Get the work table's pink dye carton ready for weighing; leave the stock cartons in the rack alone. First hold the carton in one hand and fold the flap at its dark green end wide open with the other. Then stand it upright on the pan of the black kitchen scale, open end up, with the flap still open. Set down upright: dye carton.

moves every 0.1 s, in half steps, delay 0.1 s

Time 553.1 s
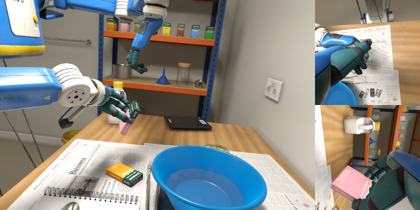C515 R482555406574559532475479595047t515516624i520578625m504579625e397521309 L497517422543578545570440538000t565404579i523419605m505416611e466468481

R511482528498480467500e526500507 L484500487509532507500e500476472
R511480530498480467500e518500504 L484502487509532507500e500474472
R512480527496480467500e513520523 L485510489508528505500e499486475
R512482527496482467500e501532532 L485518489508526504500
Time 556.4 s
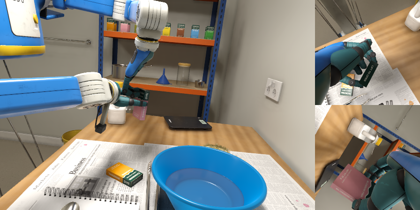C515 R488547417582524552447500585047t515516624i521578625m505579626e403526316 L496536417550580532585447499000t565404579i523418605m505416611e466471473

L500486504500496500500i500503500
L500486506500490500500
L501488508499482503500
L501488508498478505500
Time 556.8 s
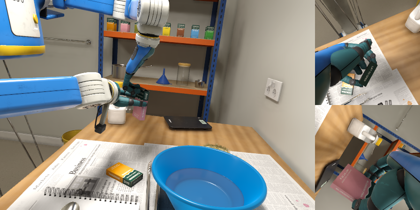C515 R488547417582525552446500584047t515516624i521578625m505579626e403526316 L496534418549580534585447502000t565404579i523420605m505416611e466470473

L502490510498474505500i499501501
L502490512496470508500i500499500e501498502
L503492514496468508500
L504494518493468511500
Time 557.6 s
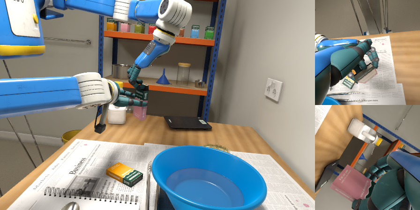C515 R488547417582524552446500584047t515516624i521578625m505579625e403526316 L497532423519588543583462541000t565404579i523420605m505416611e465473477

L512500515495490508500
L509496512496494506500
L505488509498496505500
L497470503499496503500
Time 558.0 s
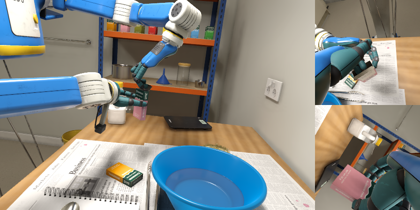C515 R488547417582524552446500584047t515516624i522578625m505579625e403526316 L499532425511591541582469548000t565404579i523420605m505416611e465474477

L491460499
L491468499
hold
hold
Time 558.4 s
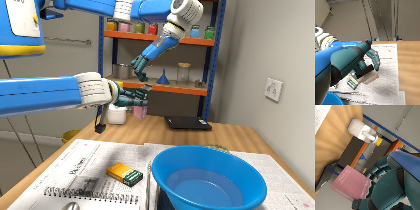C515 R488547417582524552446500584047t515516624i522578625m505579625e403526316 L499526425509591540581470550000t565404579i523420605m505416611e466471478

hold
hold
hold
B501500504
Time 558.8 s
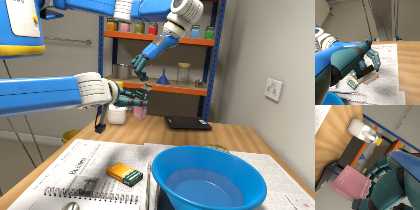C515 R488547417582524552446500584047t515516624i522578625m505579625e403526316 L499527425509591540581470550000t565404579i523420605m505416611e466471478

B502502515
B504503531
B506505547
B507506560
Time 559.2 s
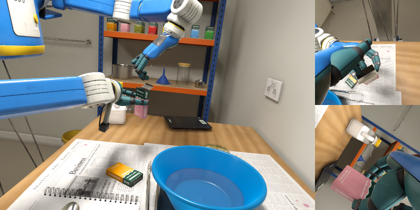C515 R488547422580524556443500582047t515516624i522578625m505579625e408526318 L499526431508591541579469553000t565404579i523420605m505416611e464471483

B508508568
B509508572
B509508571
B508506564
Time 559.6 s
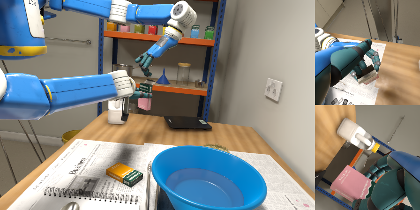C515 R490547449568524569429500570047t515516624i522578625m505579625e430526331 L499527460500591541568470567000t565404579i523420605m505416611e454471504

B506505553
B504504539
B503503522
hold
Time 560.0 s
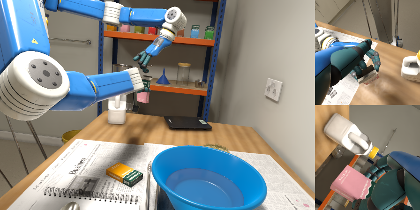C515 R486547471556524579418500558047t515516624i522578625m505579625e446526345 L493527483493591541557470577000t565404579i523420605m505416611e443471518

hold
hold
Re508496499 B500500500
Re519484495
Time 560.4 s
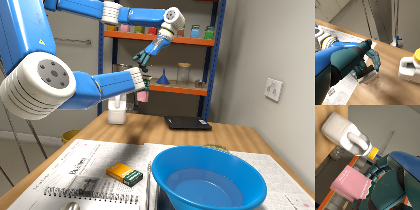C515 R486547472555524580418500557047t515516624i522578625m505579625e447526346 L493526484493591541555470578000t565404579i523420605m505416611e442471520

Re529476493
R511500513500504500500 L490484514
R532508529500510500500 L481462529499498498500
R554512546502516499500 L466454541497490497500
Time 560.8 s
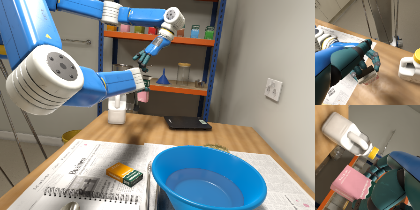C515 R487547473556524579418500558047t515516624i522578625m505579625e452523346 L492526485493591541555470578000t565404579i523420605m505416611e441471521

R569516558501522497500 L450464544492476495500
R573520562499524498500 L443480543488468492500
R578520565499526498500 L443488536488466492500
R577520563502526499500e543498576 L447492529488466492500
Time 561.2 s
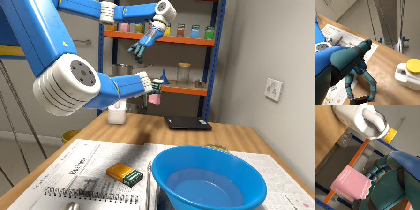C515 R501551483566523571427500568047t515516624i522578625m505579625e457526358 L484519493492593536543471586000t565404579i523420605m505416611e432470537

R578518560502526499500e529506583 L447494524488464492500
R580520560500526500500e515514591 L445494525488464492500e427504566
R581520561500526500500e515508597 L444494527488464492500
R578522560501526497500 L445494529488466492500
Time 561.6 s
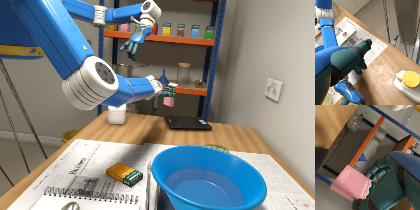C515 R518556496578522558441500580047t515516624i522578625m505579625e463528375 L473518498490596526518476595000t565404579i523420605m505416611e418472552

R575526557501524497500 L447494529488466492500
R564534551500520500500 L446494527488466492500
R552536536500516500500 L445494525488466492500
R531544520500510500500 L447494524488466492500
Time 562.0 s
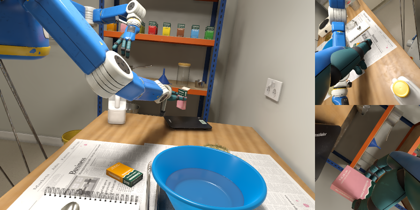C515 R534562508587521545454499589047t515516624i522578625m505579625e470523394 L462517504492598516492484598000t565404579i523420605m505416611e399473563

R514550508500506500500 L447494524490466491500
R504548500 L446494522490466491500
R499540498 L446494522488466492500
R499528498 L452494520491470493500
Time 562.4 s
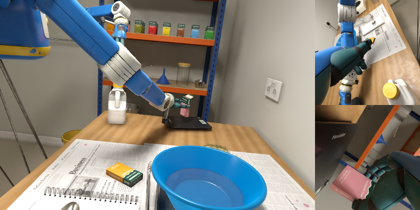C515 R538572511589521540459499591047t515516624i522578625m505579625e472518407 L452517509496600507467492594000t565404579i523420605m505416611e378470569

R499520496 L461496515493476494500
R499514496 L475496507494486496500
R499510496 L492496501497494499500
R501508497 L499498498
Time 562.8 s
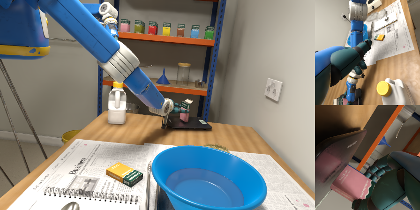C515 R538578511589521540459499591047t515516624i522578625m505579625e471517412 L444516512500600500451500587000t565404579i523420605m505416611e361464569

hold
hold
hold
R496496495
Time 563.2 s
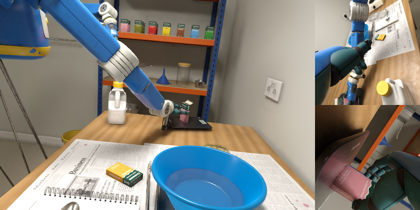C515 R539579511589521540459499591047t515516624i521578625m505578625e470517414 L444516512500600500450500587000t565404579i523420605m505416611e361464569

hold
L502498495
hold
hold
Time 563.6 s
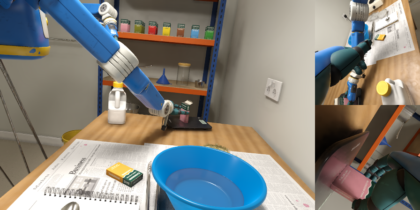C515 R539579511589521540459499591047t515516624i521578625m505578625e470517413 L444516512500600500450500587000t565404579i523420605m505416611e361464569

hold
Rt502523496i499485498m500491498
R499496498500498500500t500507500i500496500m500497500
Rt500499500i500501500m500501500
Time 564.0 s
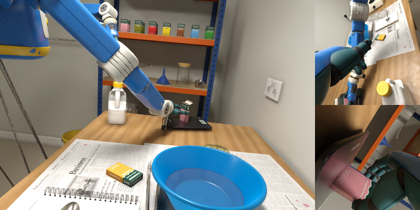C515 R539579511589521540459499591047t515516624i521578625m505578625e470517413 L444516512500600500450500587000t565404579i523420605m505416611e361465569

R499494496t500497500i500503500m500504500
R497494497t500495500i500506500m500506500
R492492495t500482499i500518500m500518500
R474488488i500517500m500515500
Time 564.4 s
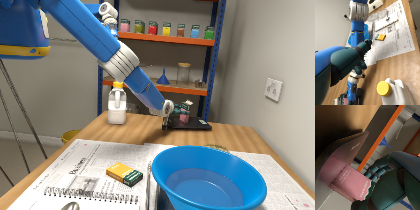C515 R538579511589521541458500591058t515511625i521583626m504584626e471517412 L444516512500600500450500587000t565404579i523420605m505416611e361465569

R460484479t500489499i500510499m500510499
R450476474500502500500e480540424
R450470476i500499500e466546432
R459468481e458542452
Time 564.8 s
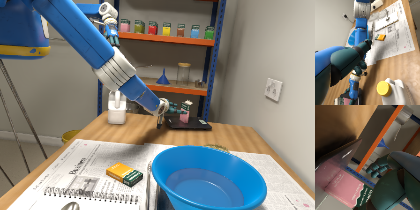C515 R532576508589522540459500591085t515497624i521596625m504597625e469523401 L444516512500600500450500587000t565404579i523420605m505416611e361465569

R471470485e455538470
R477470489e456532480
R479470489501500497500e475520479
R478468491e509496473
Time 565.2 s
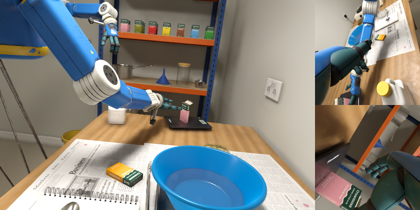C515 R525571505589522540459500591085t515497624i521596625m504597625e459531393 L444516512500600500450500587000t565404579i523420605m505416611e361465569

R472458487e548466458
R458440479e577438448
R452438473e578426451
R455446476e562434466
